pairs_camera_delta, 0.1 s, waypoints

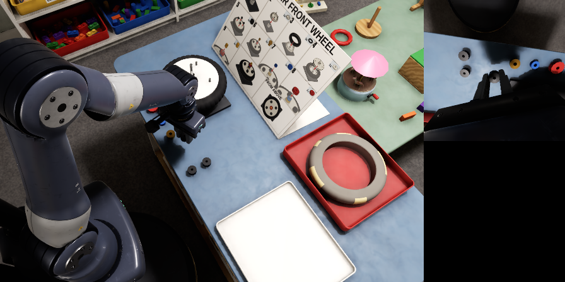R -75 -14 892, -1 48 88, -83 -50 26, 23. Base. Camera 843, 0 -47 -88

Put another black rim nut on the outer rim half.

position x=+7 y=-32 z=+4 rotation rx=+0.1 ry=-11.4 rz=-20.6 grip=-22 | base forward=+0 left=+0 turn_left=+0.0
